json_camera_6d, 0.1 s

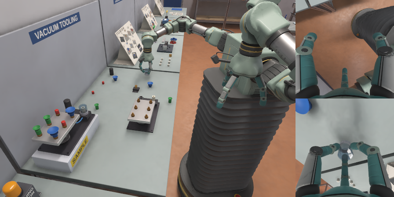R -4 -204 1412, -1 82 57, -46 -51 72, 31, tips 0 -22 146, 22 12 146, -20 12 146. L 292 -9 632, 0 82 57, -10 -57 81, 142, tips 0 82 147, 71 -41 147, -71 -41 147. Base. Camera 700, 1 -82 -57
{"right": {"position": [-0.004, -0.204, 1.412], "rotation": [-0.888, 0.259, -0.380, -0.460, -0.513, 0.725], "gripper": 0.031, "thumb": [0.000, -0.022, 0.146], "index": [0.022, 0.012, 0.146], "middle": [-0.020, 0.012, 0.146]}, "left": {"position": [0.292, -0.009, 0.632], "rotation": [-0.995, 0.052, -0.080, -0.096, -0.572, 0.814], "gripper": 0.142, "thumb": [0.000, 0.082, 0.147], "index": [0.071, -0.041, 0.147], "middle": [-0.071, -0.041, 0.147]}, "base": [0.000, 0.000, 0.000]}

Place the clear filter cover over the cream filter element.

{"right": {"position": [0.003, -0.182, 1.347], "rotation": [-0.813, 0.331, -0.479, -0.582, -0.470, 0.663], "gripper": 0.016, "thumb": [0.000, -0.011, 0.141], "index": [0.007, 0.004, 0.138], "middle": [-0.005, 0.003, 0.138]}, "left": {"position": [0.292, -0.008, 0.632], "rotation": [-0.995, 0.052, -0.081, -0.096, -0.573, 0.814], "gripper": 0.142, "thumb": [0.000, 0.082, 0.147], "index": [0.071, -0.041, 0.147], "middle": [-0.071, -0.041, 0.147]}, "base": [0.000, 0.000, 0.000]}
